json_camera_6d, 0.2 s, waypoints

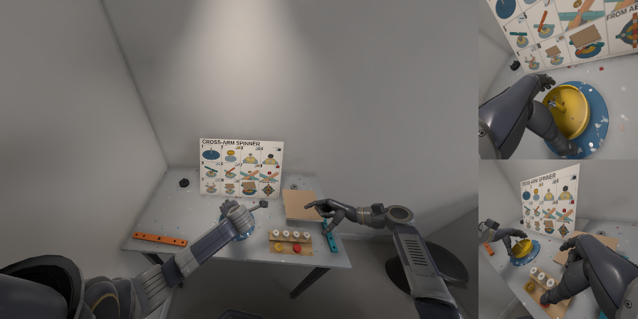R 291 226 610, -78 58 23, -26 -63 73, 66, tips 15 -9 124, 15 101 125, 6 44 75, -10 40 67, -21 39 60. L -12 260 715, 9 72 69, 43 59 -68, 96, tips 15 21 118, 21 -115 119, 4 -115 120, -13 -116 116, -28 -112 96. Base. Camera 710, 0 -76 -65
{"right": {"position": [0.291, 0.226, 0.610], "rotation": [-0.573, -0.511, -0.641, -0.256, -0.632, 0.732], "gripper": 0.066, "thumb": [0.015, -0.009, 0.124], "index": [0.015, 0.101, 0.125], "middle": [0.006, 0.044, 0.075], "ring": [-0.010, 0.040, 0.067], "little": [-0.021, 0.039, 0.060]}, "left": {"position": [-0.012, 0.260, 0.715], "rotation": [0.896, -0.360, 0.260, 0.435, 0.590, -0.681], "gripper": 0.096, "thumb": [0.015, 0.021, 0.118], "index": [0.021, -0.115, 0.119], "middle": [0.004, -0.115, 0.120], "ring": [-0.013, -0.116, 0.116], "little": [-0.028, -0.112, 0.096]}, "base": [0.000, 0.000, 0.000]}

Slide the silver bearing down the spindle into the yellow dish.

{"right": {"position": [0.295, 0.213, 0.633], "rotation": [-0.616, -0.514, -0.597, -0.188, -0.640, 0.745], "gripper": 0.046, "thumb": [0.015, 0.006, 0.125], "index": [0.015, 0.086, 0.126], "middle": [0.006, 0.044, 0.075], "ring": [-0.010, 0.041, 0.066], "little": [-0.021, 0.038, 0.060]}, "left": {"position": [-0.019, 0.243, 0.699], "rotation": [0.900, -0.369, 0.231, 0.419, 0.592, -0.689], "gripper": 0.096, "thumb": [0.015, 0.012, 0.123], "index": [0.021, -0.105, 0.125], "middle": [0.004, -0.105, 0.125], "ring": [-0.013, -0.105, 0.121], "little": [-0.028, -0.102, 0.103]}, "base": [0.000, 0.000, 0.000]}
